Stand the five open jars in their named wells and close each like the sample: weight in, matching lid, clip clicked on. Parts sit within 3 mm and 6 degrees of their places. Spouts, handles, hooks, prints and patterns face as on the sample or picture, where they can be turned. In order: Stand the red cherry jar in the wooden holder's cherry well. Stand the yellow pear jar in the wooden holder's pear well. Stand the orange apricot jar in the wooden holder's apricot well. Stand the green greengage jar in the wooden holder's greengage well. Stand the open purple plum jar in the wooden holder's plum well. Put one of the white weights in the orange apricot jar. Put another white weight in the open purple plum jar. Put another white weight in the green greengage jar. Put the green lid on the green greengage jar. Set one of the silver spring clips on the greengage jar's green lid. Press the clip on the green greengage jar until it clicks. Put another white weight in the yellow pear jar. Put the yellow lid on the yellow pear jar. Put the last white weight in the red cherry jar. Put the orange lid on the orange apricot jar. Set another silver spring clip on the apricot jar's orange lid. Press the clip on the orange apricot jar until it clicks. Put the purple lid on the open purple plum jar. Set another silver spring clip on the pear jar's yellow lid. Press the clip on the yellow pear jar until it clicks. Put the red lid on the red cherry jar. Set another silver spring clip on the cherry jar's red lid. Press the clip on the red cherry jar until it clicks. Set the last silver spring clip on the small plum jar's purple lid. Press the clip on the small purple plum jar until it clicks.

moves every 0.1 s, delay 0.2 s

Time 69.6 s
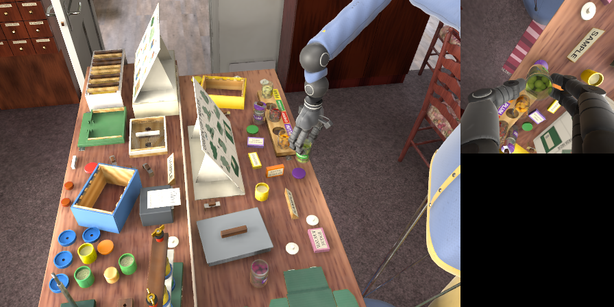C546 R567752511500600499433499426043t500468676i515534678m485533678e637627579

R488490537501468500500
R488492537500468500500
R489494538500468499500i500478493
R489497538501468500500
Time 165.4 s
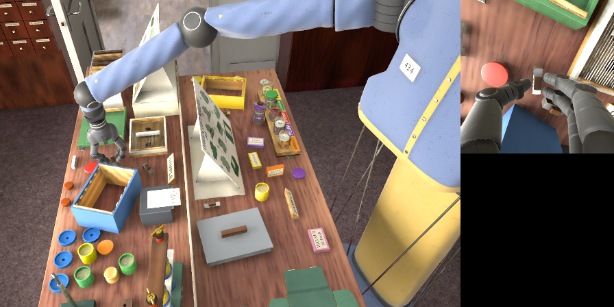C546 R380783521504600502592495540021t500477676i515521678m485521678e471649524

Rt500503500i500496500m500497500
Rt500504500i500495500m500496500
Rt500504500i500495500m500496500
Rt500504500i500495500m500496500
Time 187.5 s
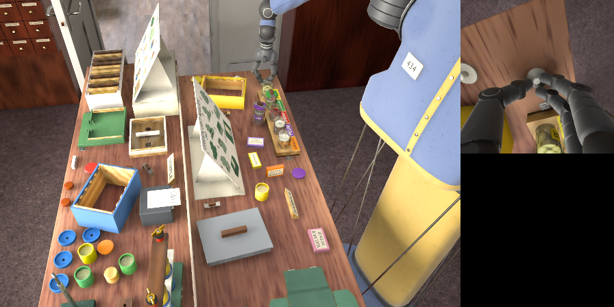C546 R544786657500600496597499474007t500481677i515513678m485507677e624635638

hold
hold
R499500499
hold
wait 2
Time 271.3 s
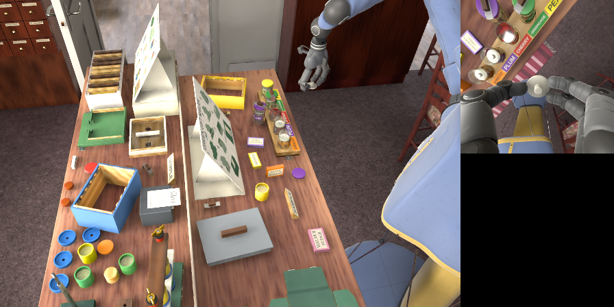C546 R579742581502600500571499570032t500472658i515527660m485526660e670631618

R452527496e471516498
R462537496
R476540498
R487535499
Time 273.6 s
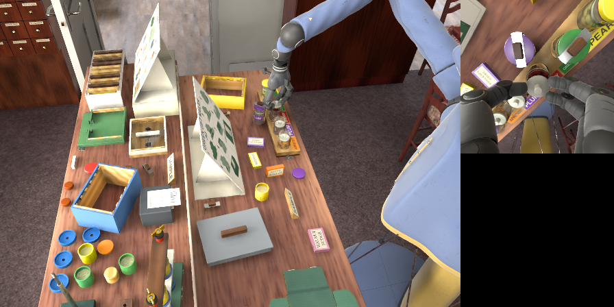C546 R550767582500600500571500571032t500472658i515527660m485526660e644647616

hold
hold
hold
Rt500502499i500497499m500499500
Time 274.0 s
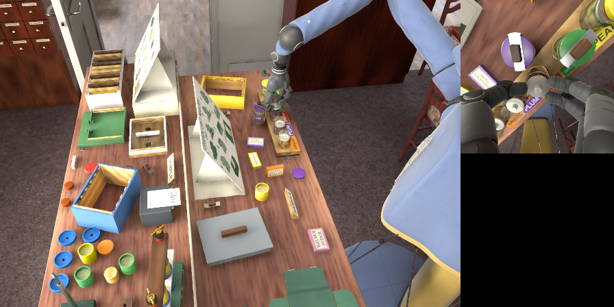C546 R549769582500600500571500571032t500472658i515527660m485526660e643648616

Rt500499500i500499500m500499500
Rt500498500i500502500m500502500
Rt500497500i500503500m500503500
Rt500495500i500506500m500506500
hold
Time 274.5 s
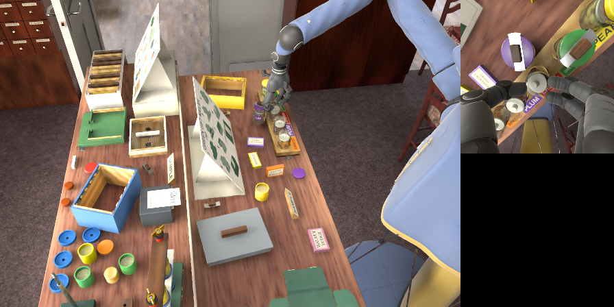C546 R549769582500600500571500571035t500470658i515528660m485528661e643648616

hold
Ri500501500
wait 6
R499501500
R499499500e512493505
R498495500e512489505
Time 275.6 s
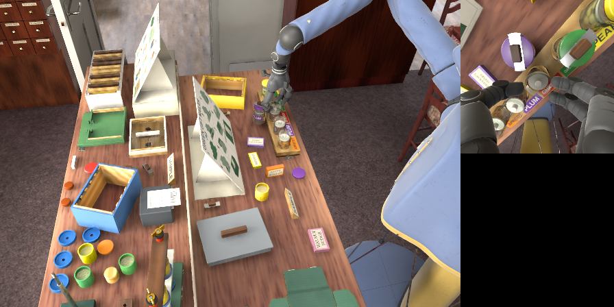C546 R549769582500600500571500571044t500466658i515533660m485532661e643648616

R498491499e511488507
R499489500e512487508
R499486501e512483508
R499483501e512480508
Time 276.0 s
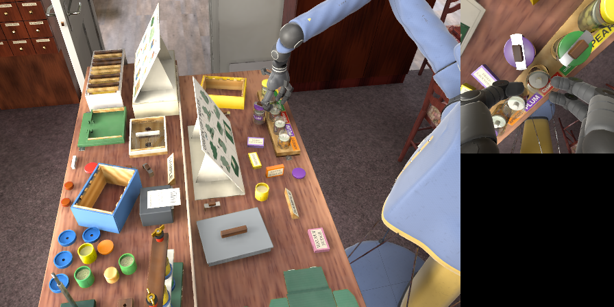C546 R549765582500600500571500571044t500466658i515533660m485532661e643643616

R499479500e513477508
R499477499e513476507
R498474500e514475507
R498475500e514476507
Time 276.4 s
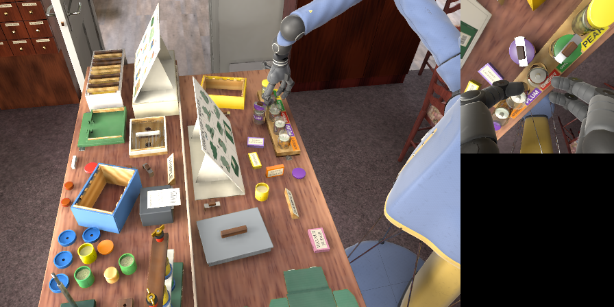C546 R549757582500600500571500571044t500466658i515533660m485532661e643634616

R498481500e513479508
R498481500e513479508
R498482500e513479508
R499481500e513478508
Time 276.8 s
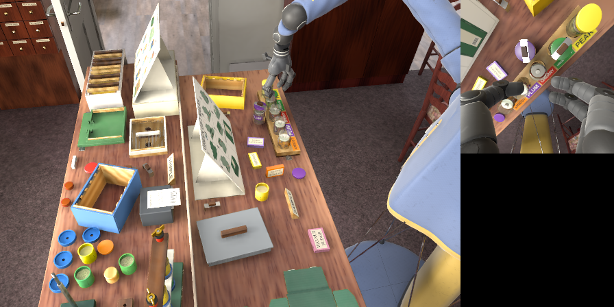C546 R549747582500600500571500571044t500466658i515533660m485532661e643625615

R499481500e513478508
R498481500e513479509
R498481500e513479509
R498479500e514477508
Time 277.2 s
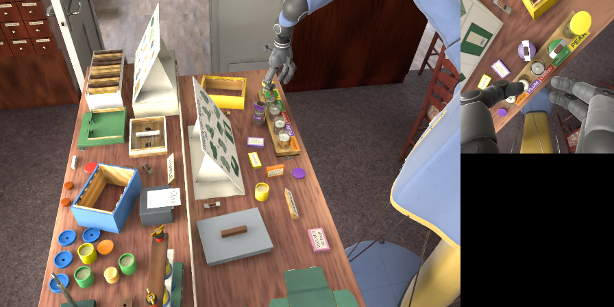C546 R549738582500600500571500571044t500466658i515533660m485532661e643616615

R499480500e514478508
R499481500e514479509
R498482500e513479509
R498480500e514478508
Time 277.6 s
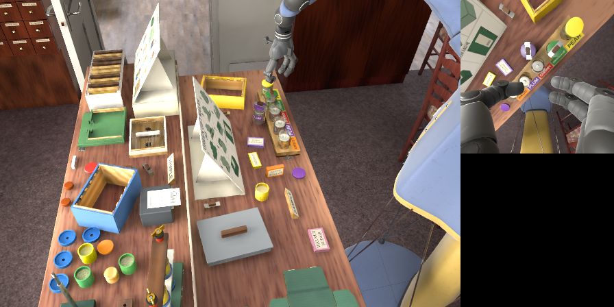C546 R550729582500600500571500571044t500466658i515533660m485532661e643607615

R498482500e514479508
R498482500e514480509
R498482500e514479509
R498481501e514478509
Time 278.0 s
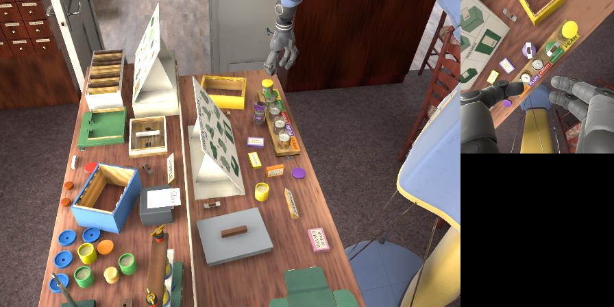C546 R549720582500600500571500571044t500466658i515533660m485532661e643598615

R499480500e515477509
R499480500e515477509
R498481500e514479509
R498480500e514479509
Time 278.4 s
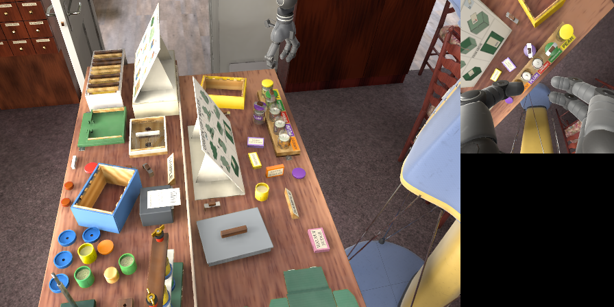C546 R550711582500600500571500571044t500466658i515533660m485532661e643589615

R498480500e515478509
R498482500e515479509
R498481500e515479509
R498481500e515479510
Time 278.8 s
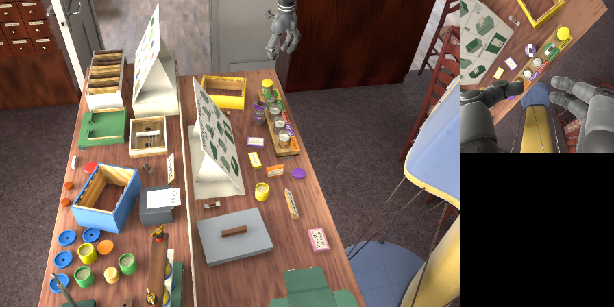C546 R550702582500600500571500571044t500466658i515533660m485532661e643580615

R498479500e515477510
R498480500e515477510
R498480500e515477509
R498480500e516478509
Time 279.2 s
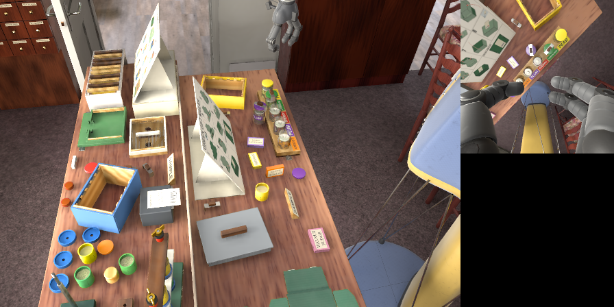C546 R550693582500600500571500571044t500466658i515533660m485532661e643571615

R498481500e516479509
R498483500e515480510
R498482500e515479510
R498480501e516477510
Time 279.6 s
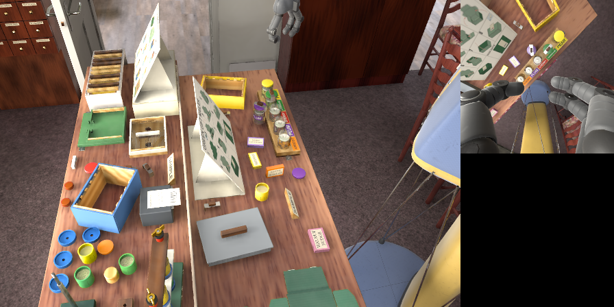C546 R549684582500600500571500571044t500466658i515533660m485532661e643563615

R498479500e516477510
R498481500e516478510
R498484500e515480510
R498487500e514482511
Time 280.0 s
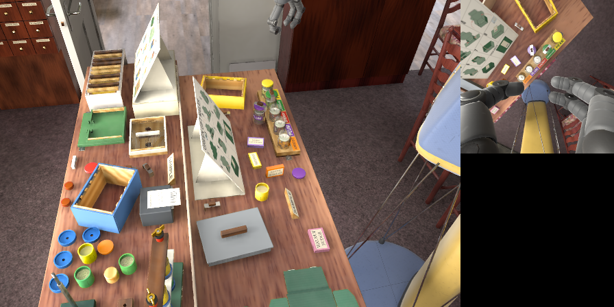C546 R550675582500600500571500571044t500466658i515533660m485532661e643553615

R498491500e515486511
R498494501e516490510
R498498501e517495510
Re517497510
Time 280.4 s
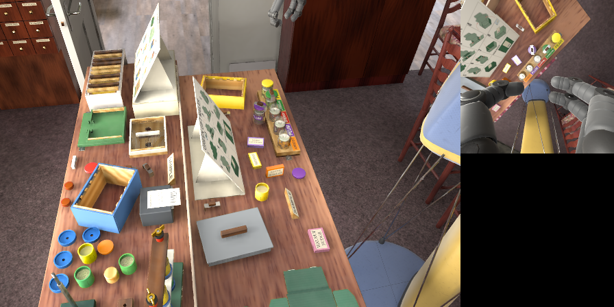C546 R549670582500600500571500571044t500466658i515533660m485532661e642548615

R498500500
hold
hold
hold
Rt500498502i500502501m500502501
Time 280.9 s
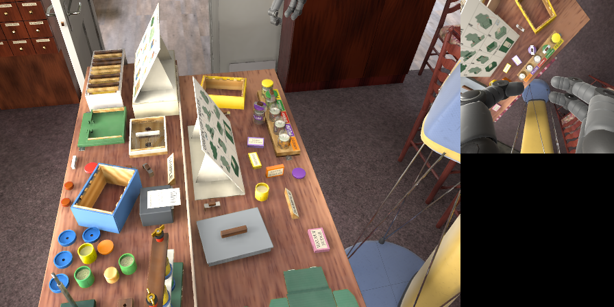C546 R550669582500600500571500571044t500466658i515533660m485532661e642547615

Rt500488512i500513511m500513510
Rt500468519i500533518m500534518
Rt500452516i500548516m500548516
Rt500457506i500542506m500542506
Rt500474499
Rm500509499
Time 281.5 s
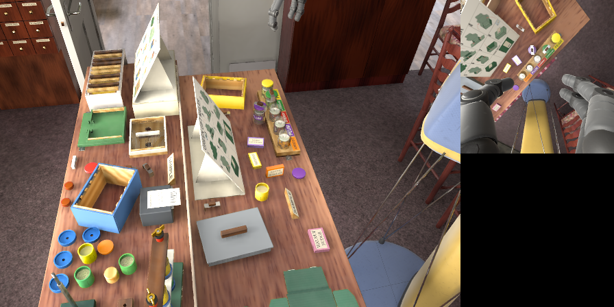C546 R550669582500600500571500571127t500425679i515575680m485575680e642547615

Ri500503499m500503499
Rm500501500
R498503501t500507500i500493500m500492500
R499506504t500512500i500488500m500488500
R500512510500501500500t500511500i500488500m500489500
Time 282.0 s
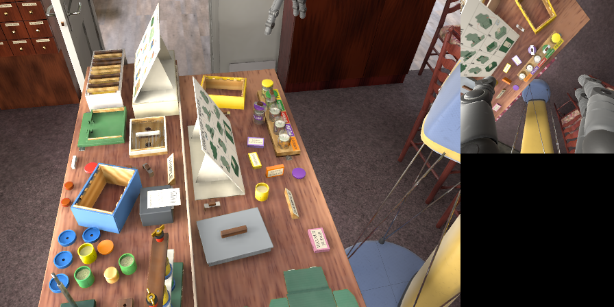C546 R550669582500600500571500571152t500408677i515590678m485590678e642547615

R502519517500504500500t500509499i500489499m500490499
R504526523500509500500t500507500i500489500m500489500
R505529526500514500500t500506500i500488500m500489500
R505531527501517500500t500506500i500488500m500488500
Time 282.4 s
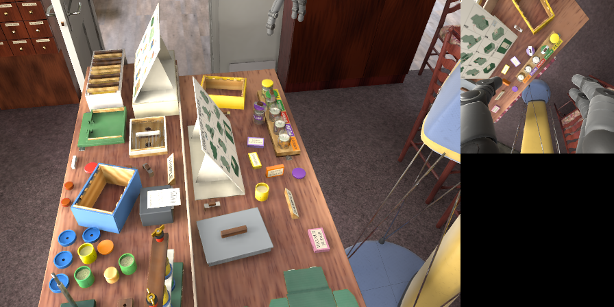C546 R551674587500600500574500568128t500423677i515573678m485574678e644552619

R504531527501518500500t500507500i500488500m500489500
R504531526500518500500t500508500i500488500m500489500
R505530526500519500500t500508499i500488500m500488500
R505529526501518500500t500509499i500488500m500488500
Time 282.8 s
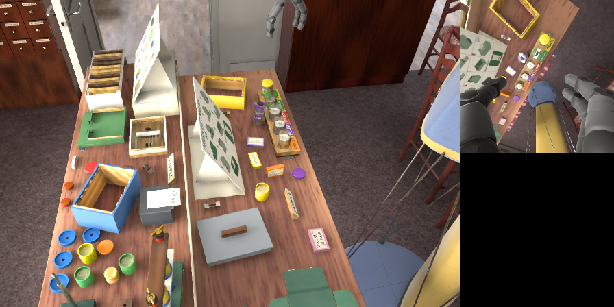C546 R554687599500600500588500548106t500431677i515559678m485560678e647562626

R505530526501518500500t500509500i500488500m500488500e523518520
R505530526501518500500t500510500i500489500m500488500
R505530525500518500500t500510500i500495500m500495500
R505531526500517500500t500510500i500496500m500495500
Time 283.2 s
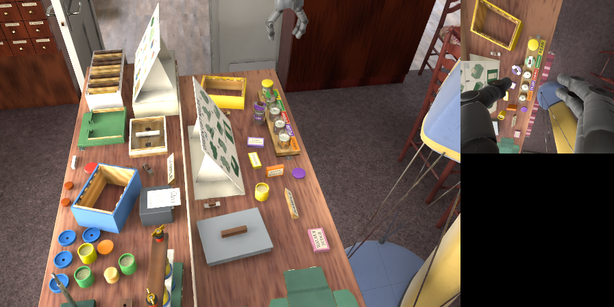C546 R557699610500600500597500522081t500442677i515544678m485546678e649571631

R505530527501513500500t500512500m500497500
R504526523501509500500t500501500m500498500
R502519516t500503499i500495499m500495499
R500511509t500505500i500499500m500499500
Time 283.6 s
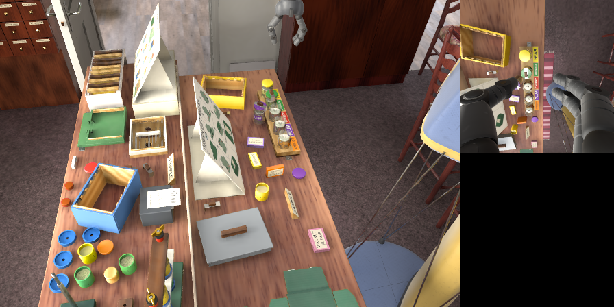C546 R560711621501600500600499500062t500455677i515539678m485540678e652580636

Rt500504500i500499500m500498500
Ri500502500m500501500
Rt500502500i500501500
R498501500500501500500
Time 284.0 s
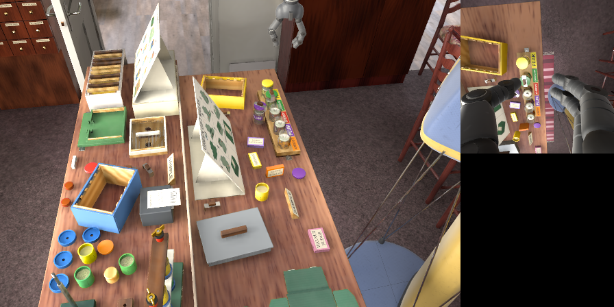C546 R560715625500600500600500498057t500458676i515537678m485538678e653581637

hold
hold
hold
hold
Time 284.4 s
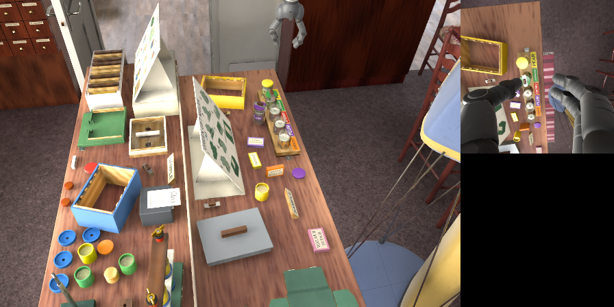C546 R560714624500600500600500497056t500460676i515538678m485538678e653581637

R498503501
hold
hold
R498501499
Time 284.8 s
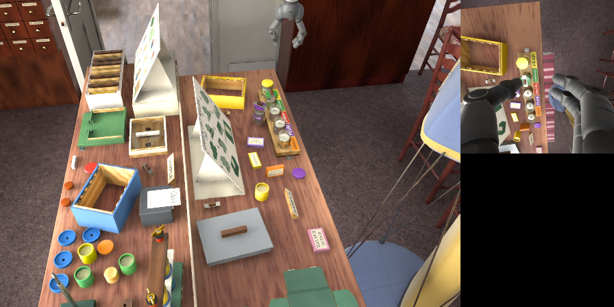C546 R560715625500600500600500497056t500460676i515538678m485538678e653582637

hold
hold
B501503507
B501508519
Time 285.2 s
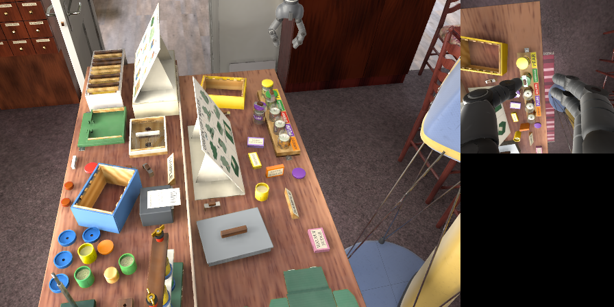C546 R560715625500600500600500498056t500460676i515538678m485538678e653582637

B502514533
B503520547
B504525558
B505529567
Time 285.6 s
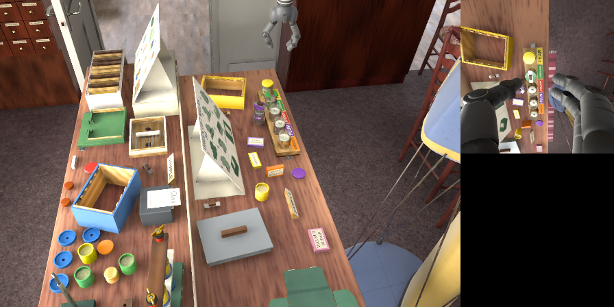C546 R546715613500600500600500504056t500460676i515538678m485538678e632582629

B505531572
B504533576
B503532574
B503529570
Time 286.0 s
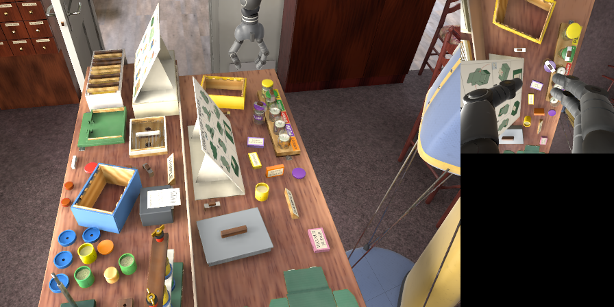C546 R508715573500600500597500524056t500460676i515538678m485538678e589581605

B504527564
B507525553
B505518540
B502510527
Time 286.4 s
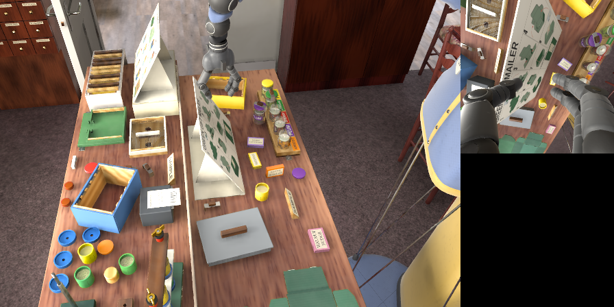C546 R485711524499600502590500543056t500460676i515538678m485538678e556583577

B500504512
B501503510
B504506519
B508510534
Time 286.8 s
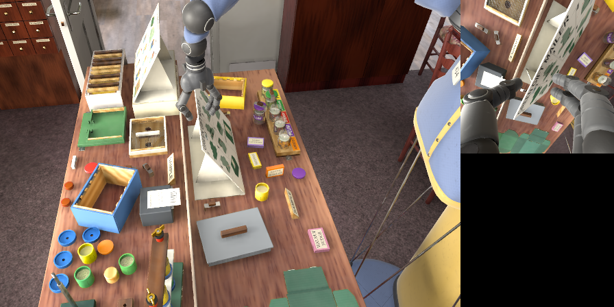C546 R473716512501600500587499548056t500460676i515538678m485538678e546584568

B512515547
B516519558
B518522567
B519524573
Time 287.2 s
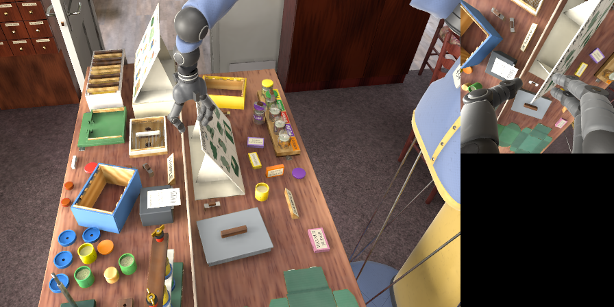C546 R462715483500600500581500558056t500460676i515538678m485538678e523585544

B519524574
B520525575
B519524571
B517521562
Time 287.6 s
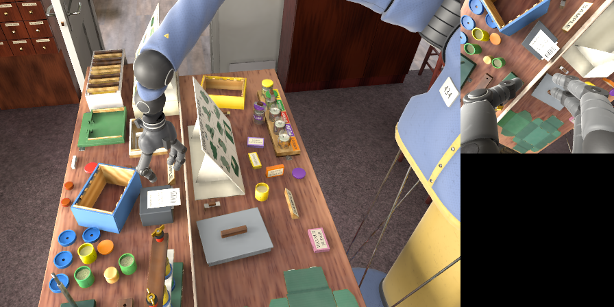C546 R446715430500600500567500574056t500460676i515538678m485538678e493584502

B514517552
B511513541
B507508527
hold
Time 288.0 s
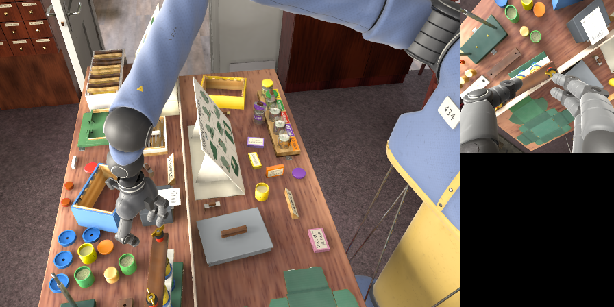C546 R441715383500600500553500584056t500460676i515538678m485538678e477584467

hold
hold
hold
hold
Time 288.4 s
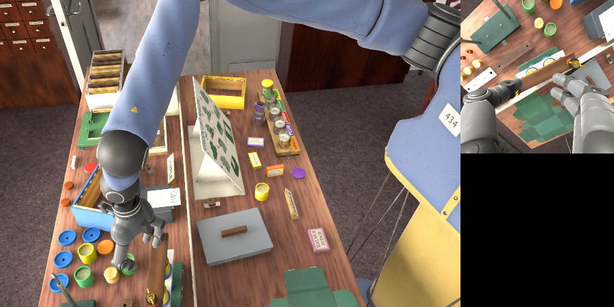C546 R442714376500600500551500586056t500460676i515538678m485538678e475584463

R494504500
R490506507500501500500
R482509516500504500500
R474513522500507500500e501509533
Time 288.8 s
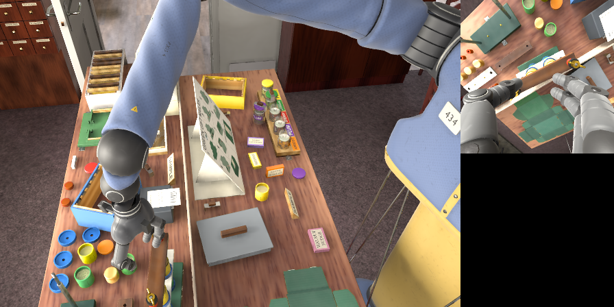C546 R441715377500600500551500586056t500460676i515538678m485538678e475585464

R467518528500513500500e500520538
R464523531500519500500
R464528531501524500500
R467532527501525501500
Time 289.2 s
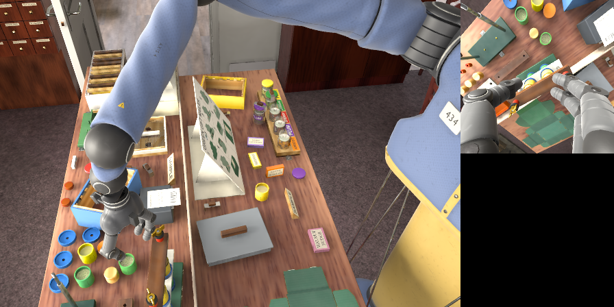C546 R430721387500600500563500578056t500460676i515538678m485538678e474594471

R469537525501526501500
R471540524500526501500
R472541524500526501500
R472541524500525501500
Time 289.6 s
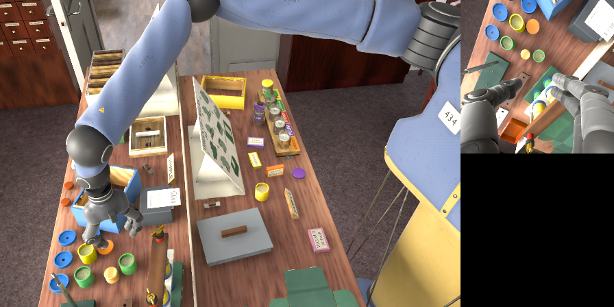C546 R416734400501600500587499550056t500460676i515538678m485538678e473607473

R471542524501525501500
R471542524501526501500e501521514
R472543523500526501500
R472542523500524501500
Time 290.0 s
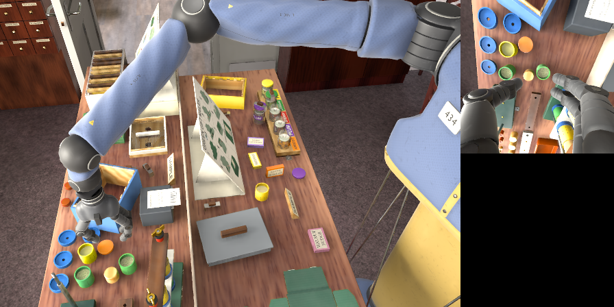C546 R405751411501600500599499514056t500460676i515538678m485538678e473621472

R474543522501519501500
R476543519501513501500
R483539512500507501500
R489531506
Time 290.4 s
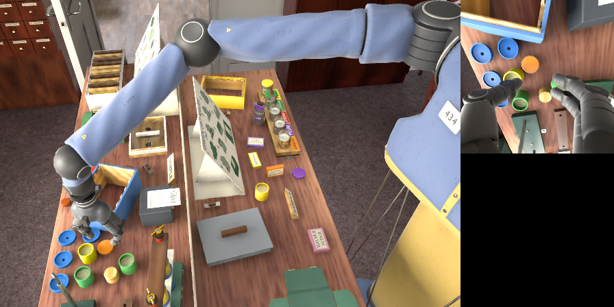C546 R395768421501600500598499483056t500460676i515538678m485538678e473636466

R494522502
R496515501501500501500
hold
hold
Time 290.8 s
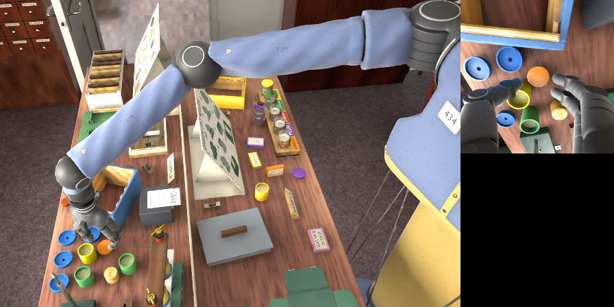C546 R391779424500600500598500479056t500460676i515538678m485538678e474643462

R498503499
hold
hold
R498509499
R499514499
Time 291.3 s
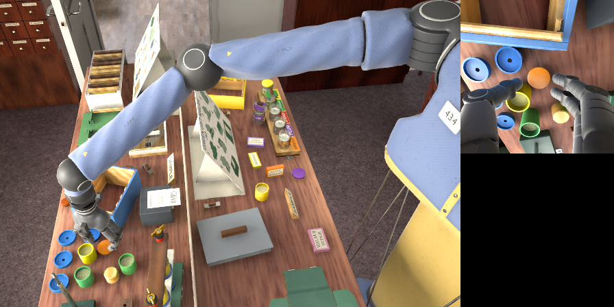C546 R391779424500600500598500479056t500460676i515538678m485538678e474644462

R499520499
R498521499
R498518500
R498513500
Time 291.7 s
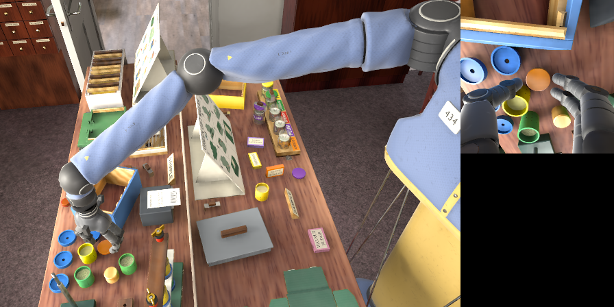C546 R391785424500600500598500479056t500460676i515538678m485538678e475648459

R497507499
hold
hold
R497505499
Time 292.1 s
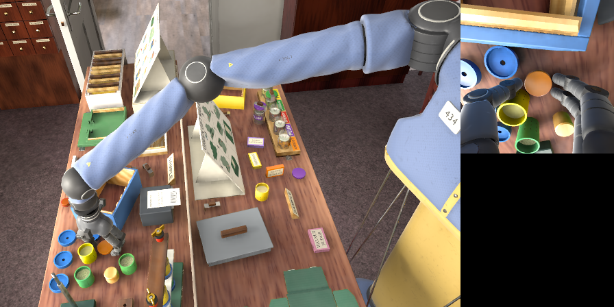C546 R391788424500600500598500479056t500460676i515538678m485539678e476650458

R497504499m500500501
hold
Rt500505500i500496500m500495500
R498504499m500495500
Rt500505500i500496500
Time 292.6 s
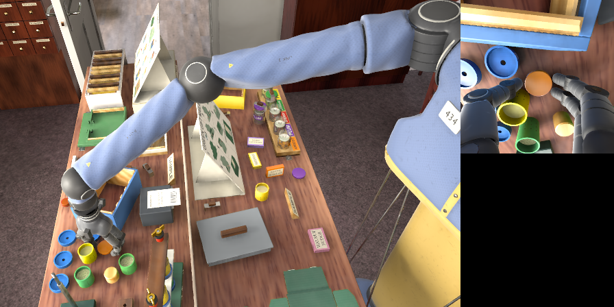C546 R391787424500600500598500479055t500461676i515538678m485539678e476650458

Rt500505500i500496500m500495500
Rt500501500i500496500m500495500
Rt500499500i500501500m500495500
Rm500495500
